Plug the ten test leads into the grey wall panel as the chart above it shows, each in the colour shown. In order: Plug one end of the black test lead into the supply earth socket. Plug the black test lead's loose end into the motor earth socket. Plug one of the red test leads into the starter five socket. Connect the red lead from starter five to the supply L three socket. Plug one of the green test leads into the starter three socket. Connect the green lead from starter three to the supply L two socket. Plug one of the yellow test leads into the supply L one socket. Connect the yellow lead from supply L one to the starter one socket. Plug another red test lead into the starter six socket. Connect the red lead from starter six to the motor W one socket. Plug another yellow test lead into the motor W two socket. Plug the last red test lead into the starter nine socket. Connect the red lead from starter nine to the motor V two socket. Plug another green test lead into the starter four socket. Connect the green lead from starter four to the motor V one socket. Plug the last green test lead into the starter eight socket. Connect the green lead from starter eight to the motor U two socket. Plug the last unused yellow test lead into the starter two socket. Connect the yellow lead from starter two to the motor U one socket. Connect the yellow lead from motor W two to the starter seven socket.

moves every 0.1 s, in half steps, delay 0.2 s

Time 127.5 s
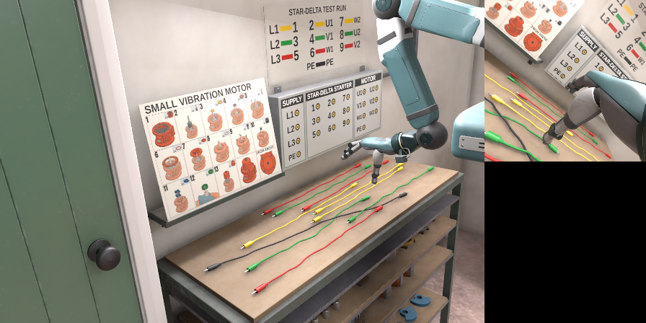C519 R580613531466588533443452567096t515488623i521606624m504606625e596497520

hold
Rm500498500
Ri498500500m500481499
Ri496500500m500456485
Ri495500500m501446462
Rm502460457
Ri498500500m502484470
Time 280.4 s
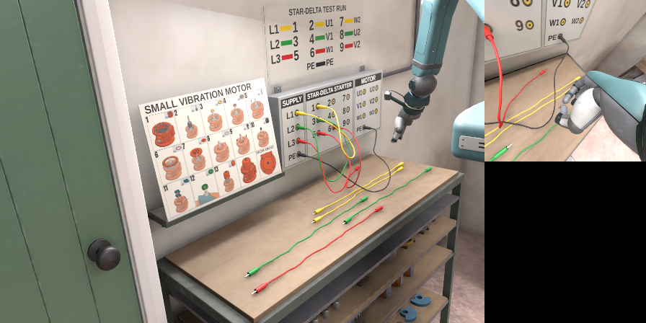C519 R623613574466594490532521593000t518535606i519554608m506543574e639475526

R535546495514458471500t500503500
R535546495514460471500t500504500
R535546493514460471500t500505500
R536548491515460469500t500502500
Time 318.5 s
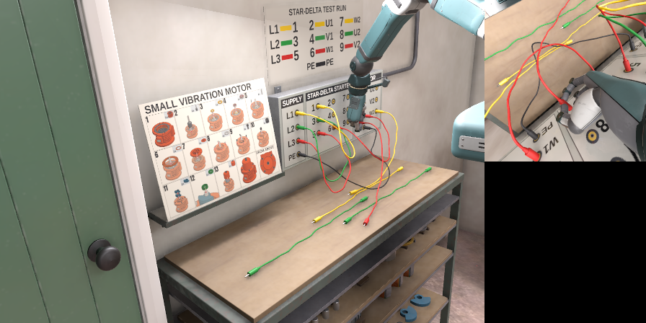C519 R603601612533571562444567452000t517536606i522556608m507545563e623489532

Ri501495497
Rt501506498
R500500500500498500500
R497502503499494498500
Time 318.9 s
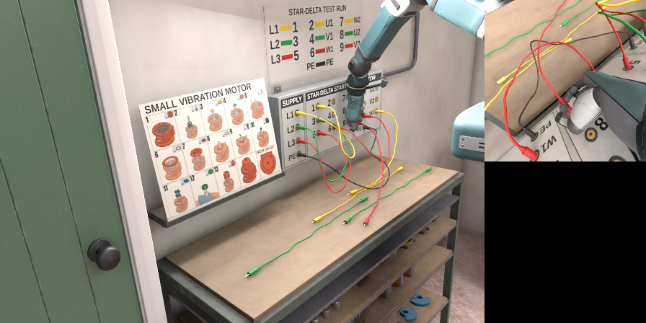C519 R602601613533571562444567452001t518535606i519557607m507545563e623489532

R492504508495490496500
R489506511495490496500
R491508510497494497500
R494506507
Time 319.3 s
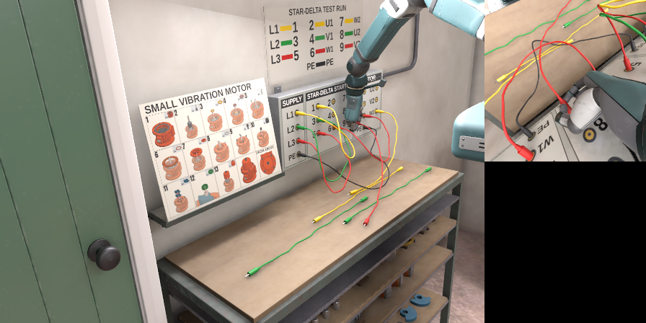C519 R601602615530572562449567447001t518535606i519557607m507545563e622492533

R497504503
R497500503
R496498505
R495496503502498501500
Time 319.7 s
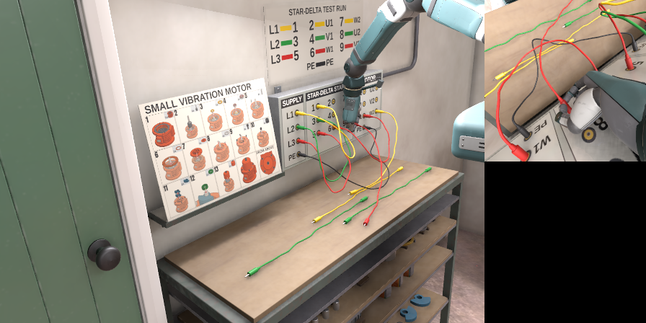C519 R600603615530573562449567446001t519535606i519557607m507545563e622493534

R496494501506494502500t500506497i501494497
R496492501508494502500t500508496i501493496
R496490501508494502500t501509495i502492495
R496492501506494502500t501510495i502491495
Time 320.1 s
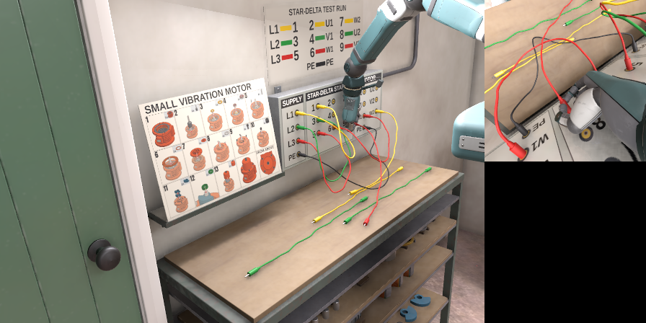C519 R599602615528571565450568447000t519535606i519557607m507545563e622492533

Rt500511494i502489494
Rt500513493i502488493
hold
hold
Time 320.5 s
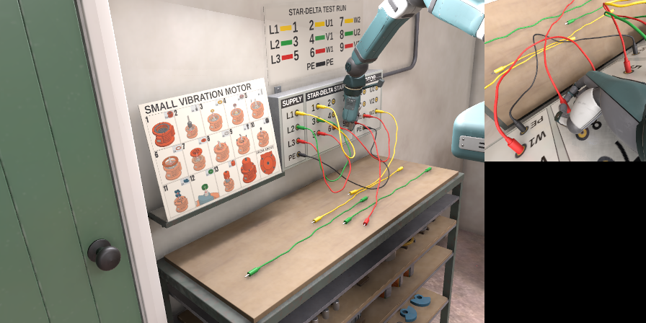C519 R599601615526569567451570447000t519536606i518557608m507545563e622490532

R499498504t501520487i504482487m500500501
R498498506t502525483i505478483
R497498510t502525482i505477482
R492496514i505476482m500500499
R489494518
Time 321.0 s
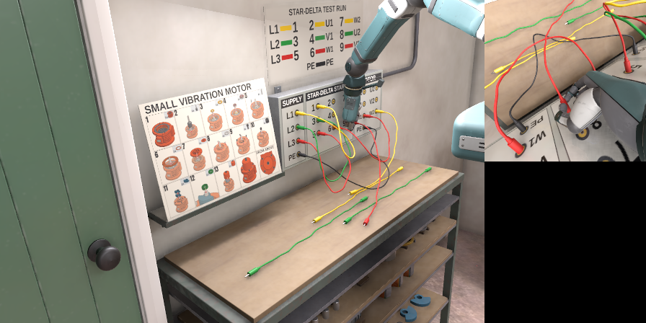C519 R599601616526569567451569447000t520537606i519557608m507545563e622491532

R489494516
R488494515
R488494515
R490494512t501523483i505476480
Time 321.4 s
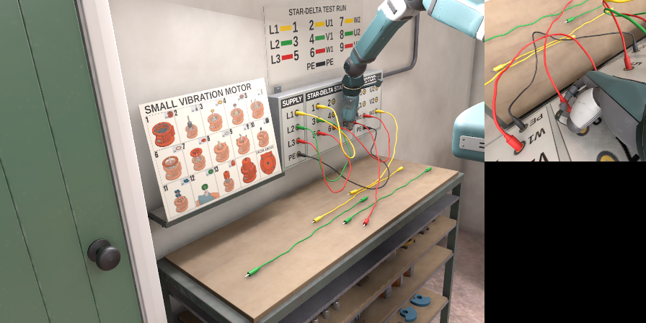C519 R598601618526570567451569447000t520538606i519558608m507545562e621493533

R493492511
hold
R493492511
hold
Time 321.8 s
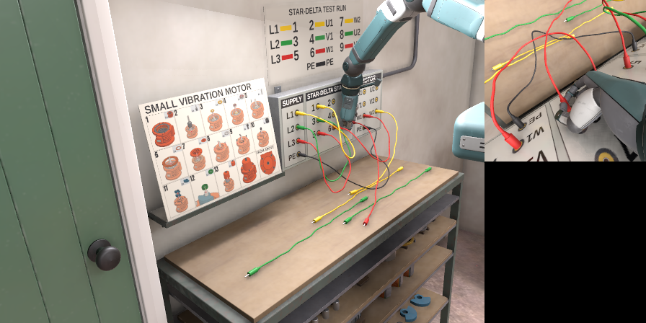C519 R598601618526570567451569447000t520538606i519558608m507545562e621493533

hold
R496494505t500517489i503481487
R500496500t500505497i501494497
Rt500499500i500501500
R500498500t500497500i499503500
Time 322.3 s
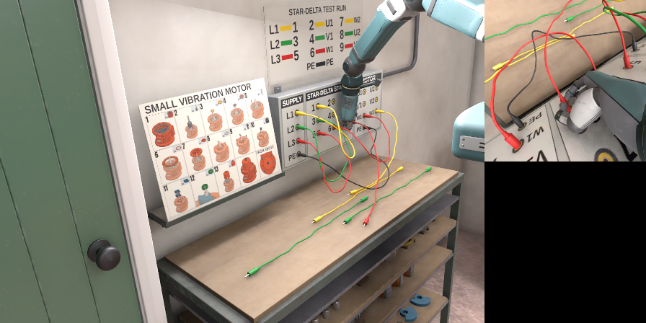C519 R598601618526569567451569447000t520537606i519558608m507545562e621492533

Rt500495500i499505500m500500501
Rt499490501i499508499m500499505
Rt498492501i499507499m500498507
Rt498496500i499503500m500498507
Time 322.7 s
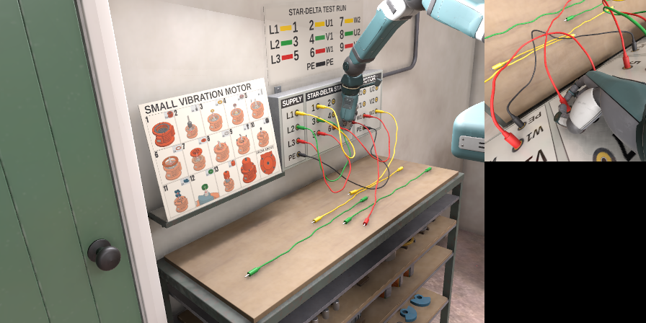C519 R597601618526569568451570448008t520531606i518564608m507544564e621492533

R501498498m500500506
R501492490m500501504
R504486476m500501503
R523480448
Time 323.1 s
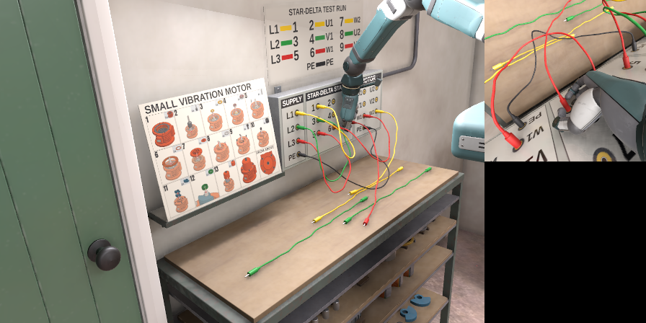C519 R598600617526569567451570448013t518527606i517567608m507543573e622491532

R540478422500502500500
R553482405499508502500
R557492399499514502500i500499499
R555500399501520504500t500503499i501496498m500500499
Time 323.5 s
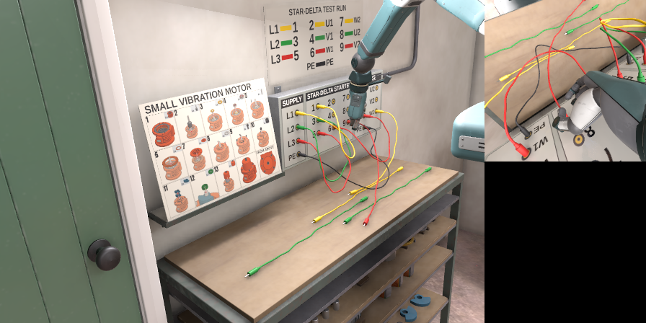C519 R605596602527569567449570449013t518527606i517567608m507544574e625478525

R553506398500524506500t499501500i500499500m499500500
R553510396500526506500t500504499i501496499m500500499
R552514396500530508500t500500501i500501501m500500501
R543518398501534511500
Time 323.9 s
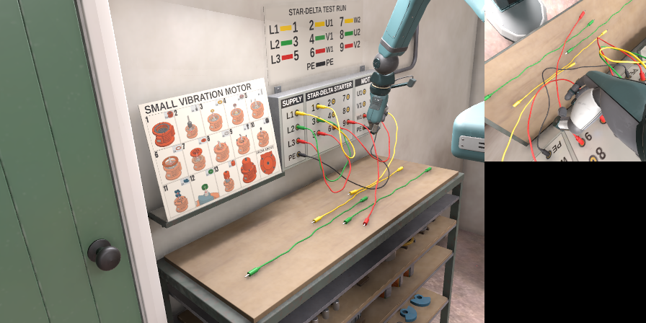C519 R616597581534570563439568459010t517529606i518564607m506544573e630467516

R530524398501540513500
R512530404502544517500t500499500
R494534415501544519500
R476538429500544523500
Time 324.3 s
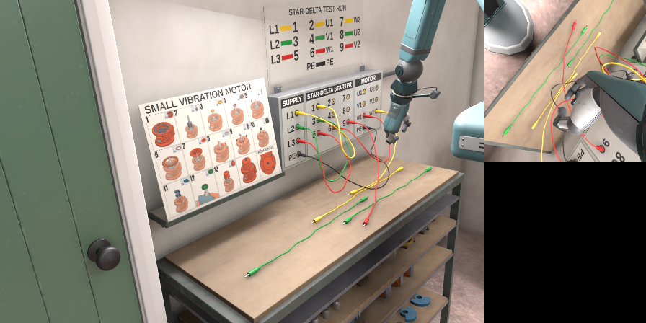C519 R623602559544573553424561479011t518529607i518565608m506544574e632463511

R462542442499544525500
R452544449499542527500
R448544455499542527500
R446542456496540528500
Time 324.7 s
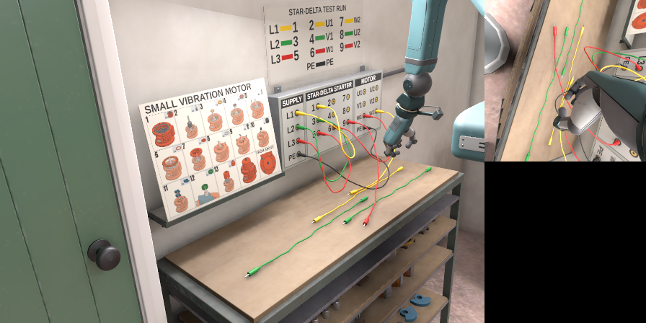C519 R617611545545580539412547506011t517529606i518565608m506544574e625467513

R446542456496540530500
R446542456494540529500
R448542457493540531500
R447542458491538531500
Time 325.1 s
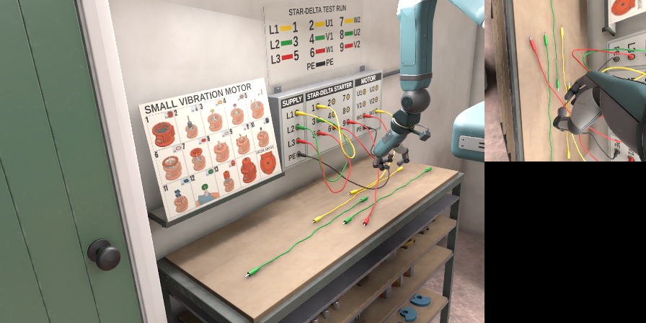C519 R605621535536591522410527535011t517529606i518565608m506544574e614475517

R450542457489538532500
R450542457489538532500
R452542458487536532500
R452542458485536533500
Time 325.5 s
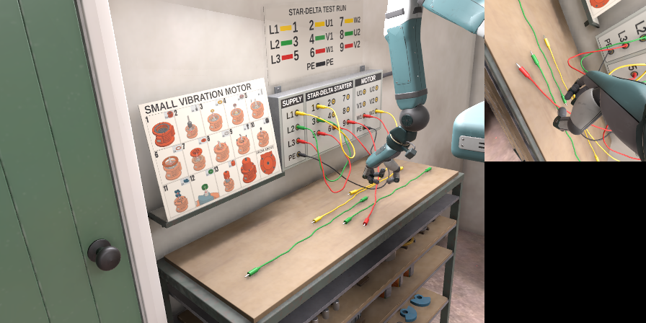C519 R595629527520598509418512555011t517529606i518565608m506544574e603486518

R455540459485534533500
R462534465486528527500
R470526473488520522500
R478518482491514516500
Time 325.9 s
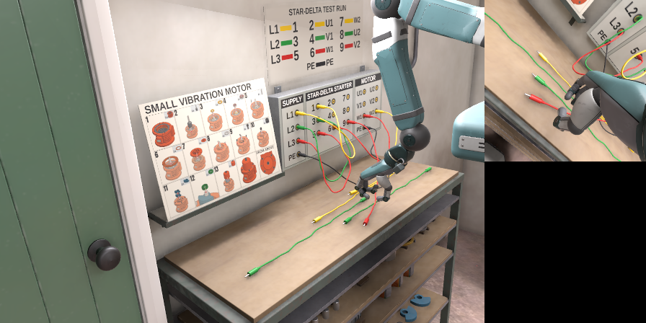C519 R586638519499600496432502573011t518529606i518565608m506544574e593499517

R487512486495510511500
R494508492
hold
hold
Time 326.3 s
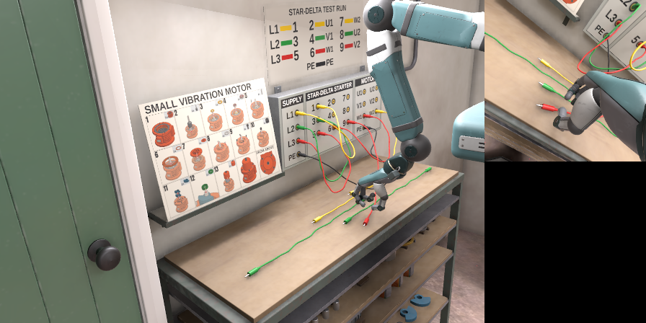C519 R582641515490599492437500578011t517529606i518565608m506544574e589504516

hold
R493524494500498500500
R488546490500496500500
R490548491
R495536496500498500500
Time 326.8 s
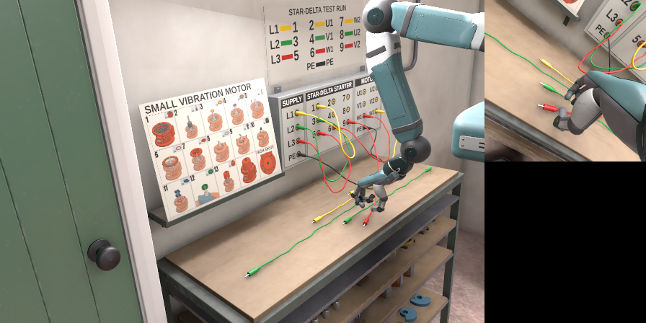C519 R581644515490599492436500577011t517529606i518565608m506544574e587510516

R498522499
R500512500
hold
hold
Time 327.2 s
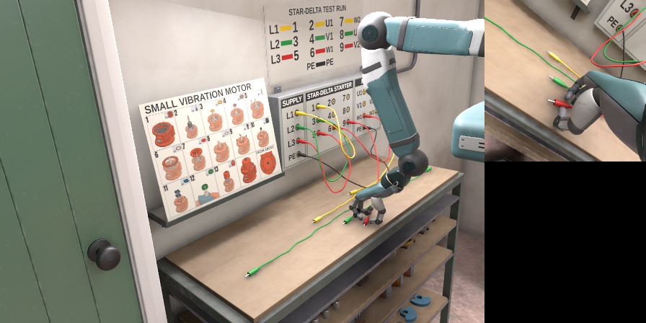C519 R580651514491599492435500576011t517529606i518565608m506544574e586515516

Rt500505500i500495500
hold
Ri500495500
R500504500i500495500
Ri501495500
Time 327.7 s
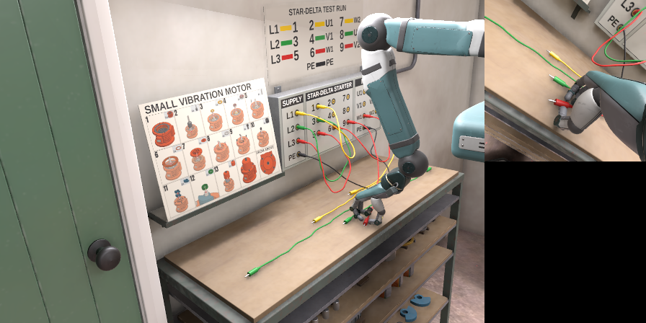C519 R580651514490599492435500576005t517532606i518561608m506544574e586515516

Rt500502500i500495500
Rt500500499i500499499
Rt501505497i501495497m500500498
R502502499t501510495i502491495m500500497
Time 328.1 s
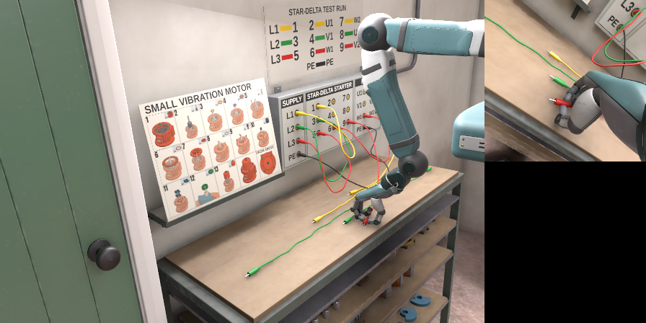C519 R580651514490599492435500576003t517533606i518558608m506544574e586515516

Rt501511495i502490495m500500497
Rt501511495i502489495m500500497
Rt501511495m500500497
Rm500500497
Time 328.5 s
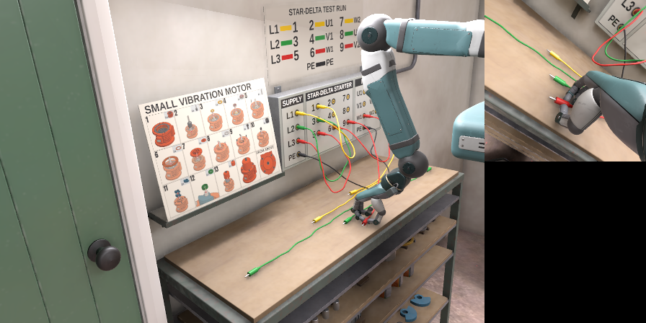C519 R580652514491599492435500576000t518535605i519556606m506544571e586516516

Rm500500497
Rt501511494m500500497
hold
Ri501489494m500500497
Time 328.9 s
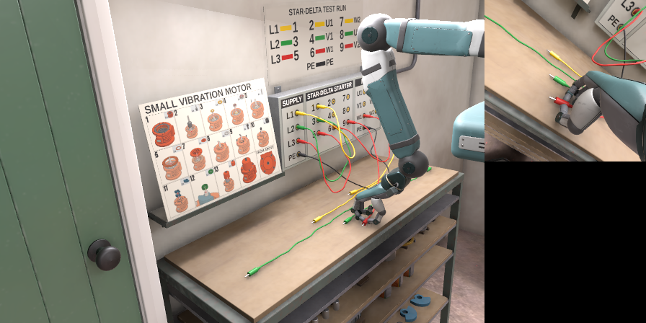C519 R580651514491599492435500576000t518535605i520556607m506544567e586516516

R500500500
R500492500
R500482500m500501498
R505458505500504500500
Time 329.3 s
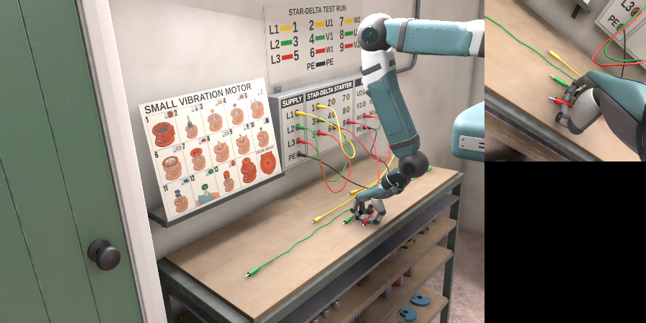C519 R580650514491599492435500576000t518535605i521556607m506544564e586515516

R513438514498510501500
R532436536493524502500
R553444556491538502500
R564454569489544503500
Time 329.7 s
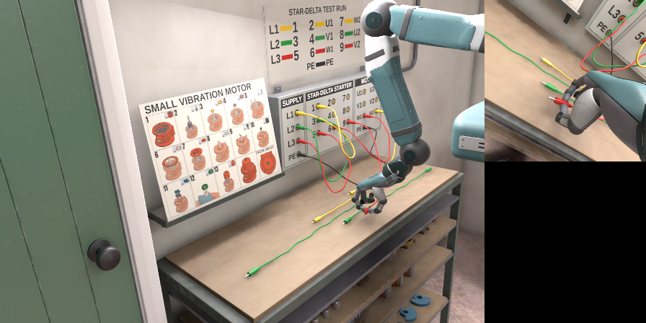C519 R583640517489599490442501582000t518535605i521556607m506545562e591503518

R569460573489546503500
R570462575489548503500
R572462576489548503500
R574460578488548505500
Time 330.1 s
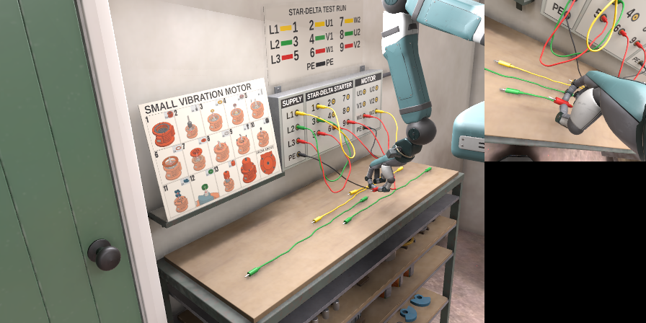C519 R596631532482598487472508596000t518535605i521556607m506545562e608491525

R575460581488548505500
R574458585490546506500t502511495
R574458587490544506500
R571458590490542506500
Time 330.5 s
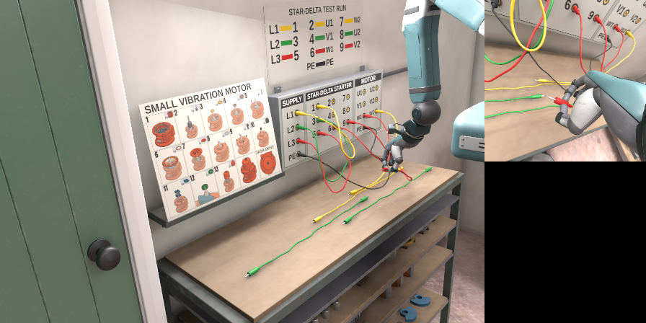C519 R611622548473595486506516599000t518535605i521556607m506545562e626480527

R568458591490540506500
R563458594492538506500
R561460596492536506500
R556460596492534506500t502510495i500491495
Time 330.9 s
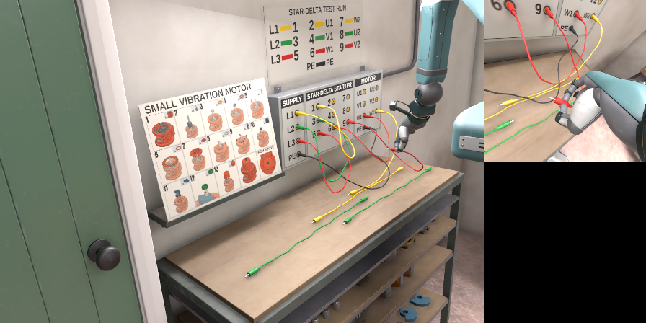C519 R623613567465593489534524591000t518535606i521556607m506545562e639473524

R554460598492532506500t502509496i500492496
R550460599492528506500t502507496i500493496
R547462600494526507500
R545462602494526507500t501509496i500491495
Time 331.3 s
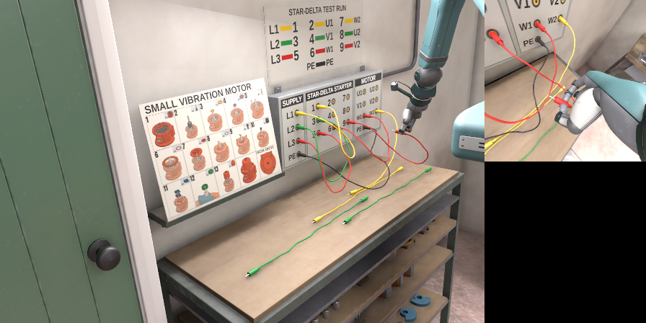C519 R634605588458590492552532579000t519535606i520556608m506545562e646472524

R543462601494526507500t501511495i501490494
R543462601494524507500t501512494i502489494
R541464600494524507500t500511494
R534466601495520505500i501489493
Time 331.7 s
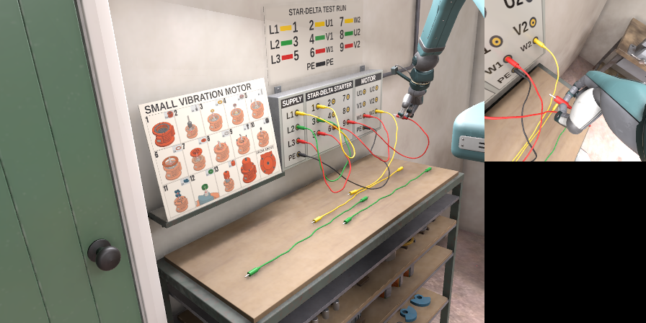C519 R642597609452588496564538566000t520535606i520556608m506545562e650477528

R522470600496516505500
R497482595497510503500
R475494584499502502500
R465502565500496500500
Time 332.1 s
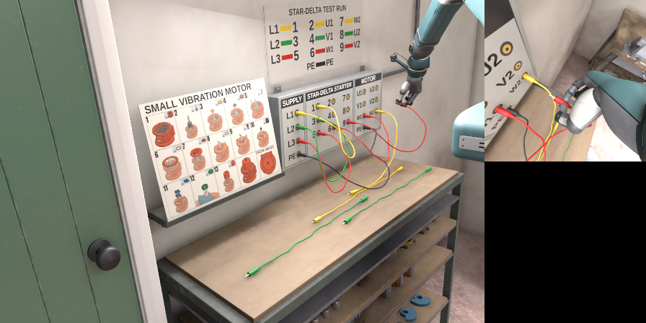C519 R646591630448586498570544556000t520535606i519556607m506545562e652488536

R468504547502496501500
R475504530502496501500
R483502518
R491502510
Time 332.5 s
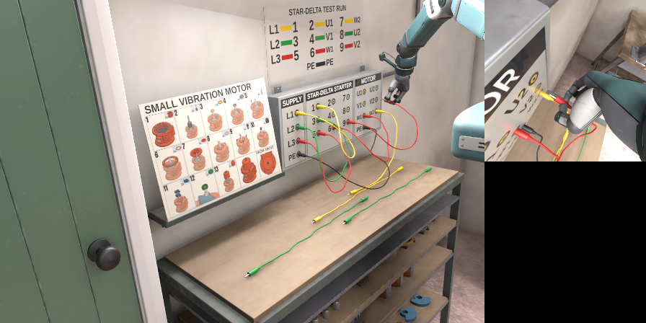C519 R640591641448586496568544558000t520535606i519556607m506545562e649500542

hold
hold
hold
R493502504499506502500
R487504509497510503500
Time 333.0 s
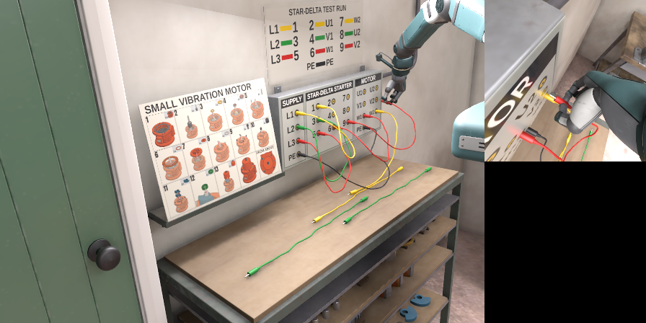C519 R639592642448585496568544559000t520535606i519556607m506545562e649502542

R489504509
R493500511
R496498505500500500500
R497498503
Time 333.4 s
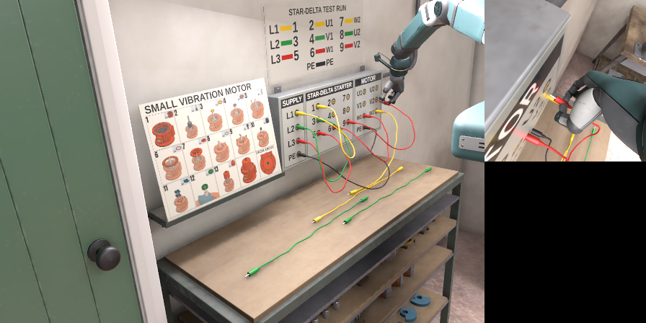C519 R637592644447585497570546555000t520535606i519556607m506545562e648505543

R496496505
R496496505
R499494504
R499490504
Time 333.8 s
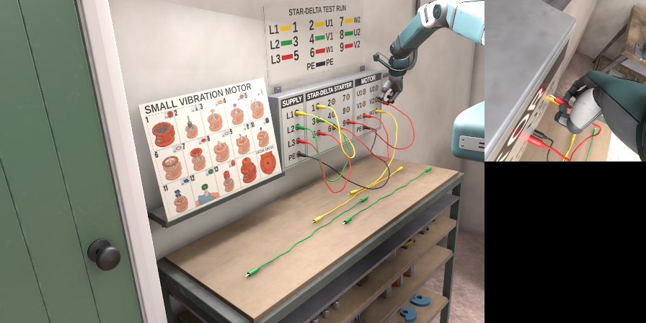C519 R636592645447584497570546555000t520536606i519556607m506545562e648506544

R501488504
R501488504
hold
R499494504
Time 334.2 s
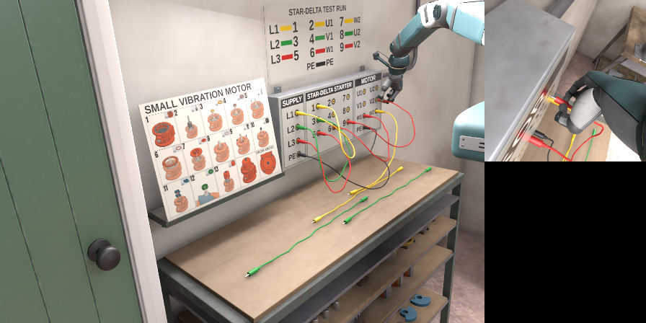C519 R637590646447584497570546555000t519535606i519556607m506545562e648506544

hold
hold
hold
R497502503t501518489i503483488m500500501
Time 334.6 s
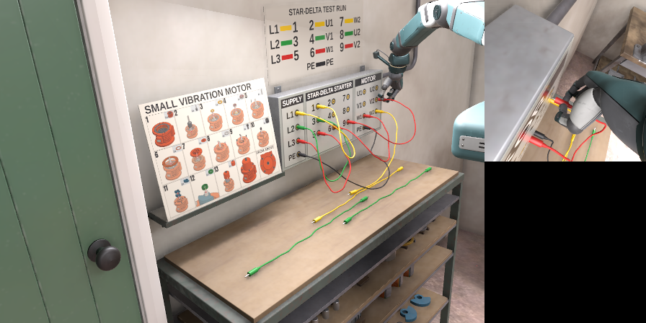C519 R637590646447584497570546555000t519535606i519556607m506545562e648506544

R495502503t502523484i504478483
R492502508t503524484i505478483
R489498511500498500500t503525483i505477482
R487498511
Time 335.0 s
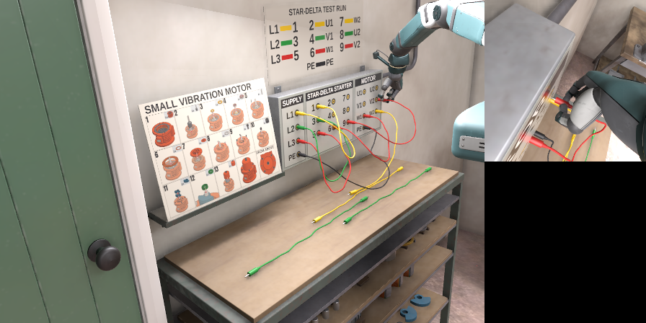C519 R636590646446584497570546555000t519536606i519556607m506545563e648507544

R486496513m500500499
R486498513
R489498511
R492496508
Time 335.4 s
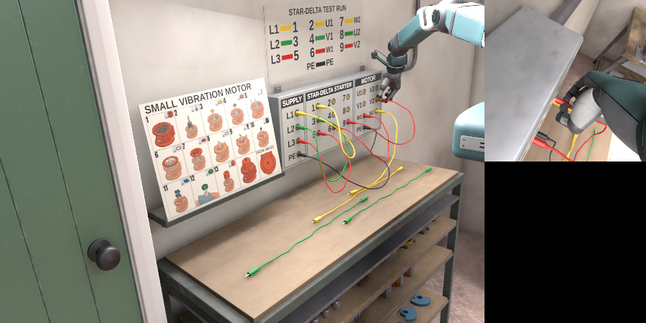C519 R635590648446584496569546555000t518537606i519556608m506545563e647511545

R492494508
hold
hold
R495496503t503513493i503486492
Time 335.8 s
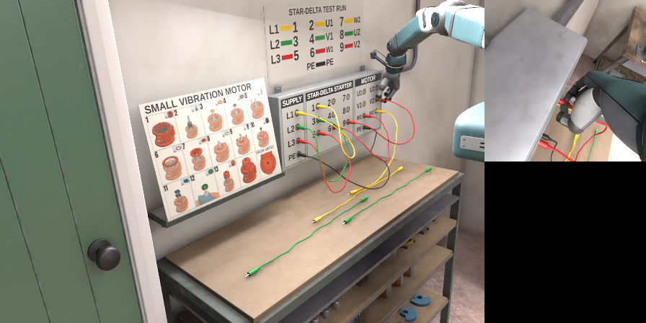C519 R634590648446584496569547555000t517537606i519556608m506545562e647511545

R498498499t501500500i500499500
R499498498t500498500i500502500
Rt500495501i500503499
R498500499t499490501i499508499m500499503
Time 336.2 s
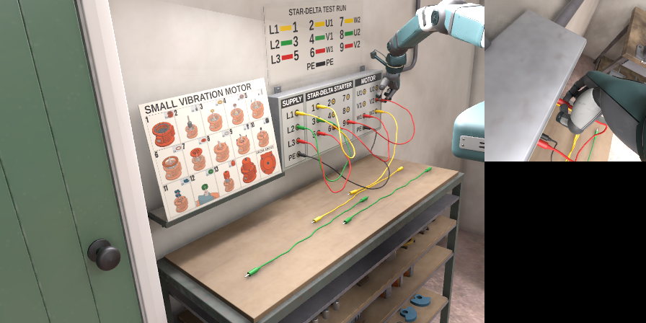C519 R634590648446584497569546555002t517535606i518560609m506545562e647509545

Rt500492501i499508499m500499507
Rt500496499i499507499m500498507
R504498499i500502500m500500506
R511492497500502500500i500499501m500500505
